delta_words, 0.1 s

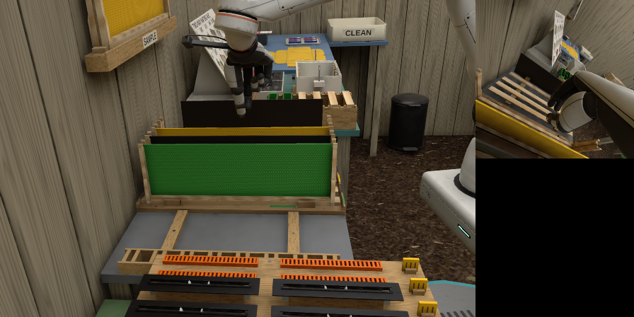R -7 348 1064, 0 99 11, 14 -11 99, 13, tips 21 49 176, 33 84 178, 9 84 177, -14 57 94, -30 55 84. Base. Camera 537, -2 42 91, 100 5 0

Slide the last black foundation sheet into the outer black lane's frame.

R right 6 away 50 ccw 1 open 1i500499500m500500500r500500499l500500500 B500500500
